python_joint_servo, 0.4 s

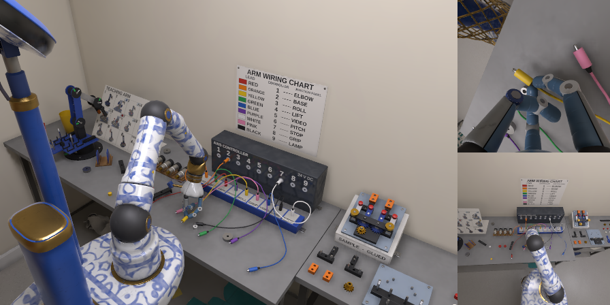R joints -31 48 -16 103 19 54 -4, 408 133 843, -37 -6 -93, 92 12 -38, 14, tips 0 28 102, 8 2 143, -9 2 143. Torso joints 575. Base. Camera -372 -681 1841, 67 52 -53, 62 -79 1
arm.servo_j([-0.542, 0.844, -0.287, 1.795, 0.338, 0.943, -0.078])
arm.gripper.move(0.014)
arm.move_thumb(0.000, 0.028, 0.102)
arm.move_index(0.008, 0.002, 0.143)
arm.move_middle(-0.009, 0.002, 0.143)
torso.move(0.575)
base.move(0.000, 0.000, 0.000)

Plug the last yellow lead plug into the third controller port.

arm.servo_j([-0.542, 0.840, -0.288, 1.796, 0.335, 0.947, -0.078])
arm.gripper.move(0.000)
arm.move_index(-0.005, 0.001, 0.136)
arm.move_middle(0.005, 0.001, 0.136)
